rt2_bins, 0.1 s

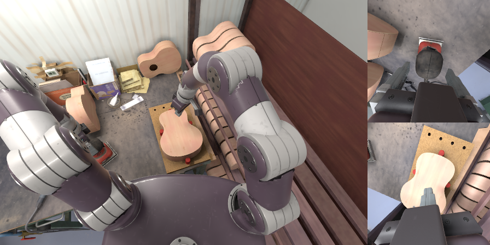R 460 36 997, 4 23 -97, 78 -62 -11, 0. L 312 433 956, 0 0 -100, -71 -71 0, 94. Base. Camera 10 3 1657, 52 1 -86, 2 -100 0

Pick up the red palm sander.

0 124 140 128 134 127 138 254 128 128 118 128 128 128 1 128 128 128
